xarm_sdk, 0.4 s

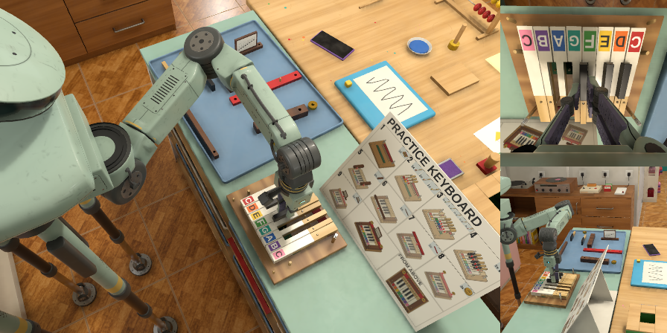R 576 -207 72, 0 1 -100, 0 100 1, 11. Base. Camera 293 -545 1012, 23 45 -86, 89 -46 0
arm.set_servo_cartesian([575.6, -206.5, 72.5, 179.7, -0.3, -179.7])
arm.set_gripper_position(79)
base.move(0.0, 0.0, 0.0)

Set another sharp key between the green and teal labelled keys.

arm.set_servo_cartesian([575.5, -206.5, 66.7, 179.7, -0.3, -179.7])
arm.set_gripper_position(3)
base.move(-0.1, 0.0, 0.0)
